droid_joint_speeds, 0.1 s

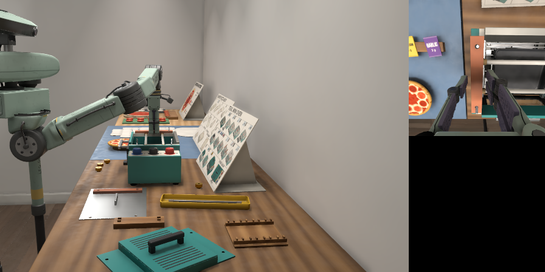R joints -26 114 -84 79 -67 99 81, 422 520 154, 0 0 -100, 46 -89 0, 38. Torso joints 617. Base. Camera 1199 -1028 473, -32 93 -20, 94 33 2

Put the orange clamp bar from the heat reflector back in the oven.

[0.08, 0.11, 0.11, -0.01, 0.10, 0.11, -0.03, 0.68, 0.000, 0.000, 0.000, 0.00]
